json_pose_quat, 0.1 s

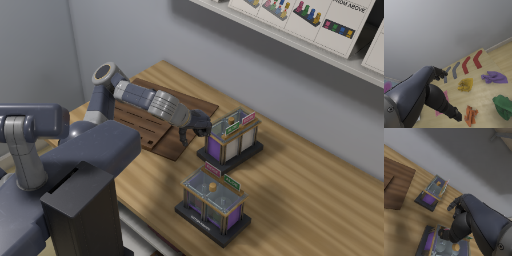R -89 -506 255, 1 -7 -100, -34 -94 6, 36, tips 15 12 124, 15 82 126, 7 44 73, -10 41 64, -22 39 58. L 545 -43 257, 0 0 -100, -100 0 0, 96, tips 15 12 123, 21 -106 124, 4 -106 125, -13 -107 122, -28 -104 102. Base. Camera -668 465 1292, 39 -64 -66, -85 -53 1
{"right": {"position": [-0.089, -0.506, 0.255], "rotation": [0.033, 0.985, -0.170, 0.009], "gripper": 0.036, "thumb": [0.015, 0.012, 0.124], "index": [0.015, 0.082, 0.126], "middle": [0.007, 0.044, 0.073], "ring": [-0.010, 0.041, 0.064], "little": [-0.022, 0.039, 0.058]}, "left": {"position": [0.545, -0.043, 0.257], "rotation": [0.000, -0.707, 0.707, 0.002], "gripper": 0.096, "thumb": [0.015, 0.012, 0.123], "index": [0.021, -0.106, 0.124], "middle": [0.004, -0.106, 0.125], "ring": [-0.013, -0.107, 0.122], "little": [-0.028, -0.104, 0.102]}, "base": [0.000, 0.000, 0.000]}

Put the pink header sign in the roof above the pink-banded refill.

{"right": {"position": [-0.061, -0.511, 0.257], "rotation": [0.033, 0.985, -0.169, 0.011], "thumb": [0.015, 0.011, 0.124], "index": [0.016, 0.082, 0.125], "middle": [0.007, 0.043, 0.074], "ring": [-0.010, 0.041, 0.065], "little": [-0.022, 0.039, 0.060]}}
